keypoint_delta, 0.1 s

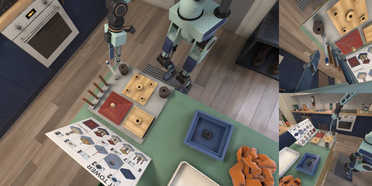R -222 677 465, -29 93 -21, 59 0 -81, 42. Base. Camera 879, -12 93 36, 99 13 0

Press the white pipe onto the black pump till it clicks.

R500501500499499499499499499
